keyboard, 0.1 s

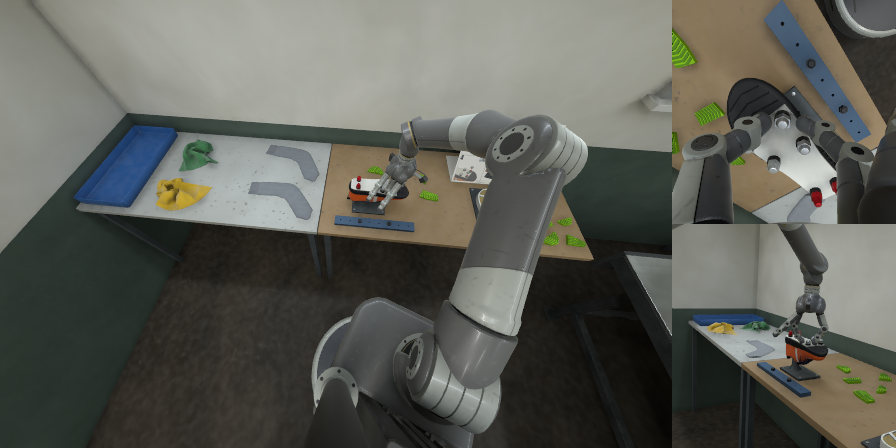R 248 757 604, 0 100 0, -76 0 -65, 28, tips 0 -27 176, 30 124 158, 0 24 178, -30 126 155. Camera 934, 0 87 50, 100 0 0

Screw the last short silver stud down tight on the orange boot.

> x20 thumb 0 10 -3 middle 0 -8 -3
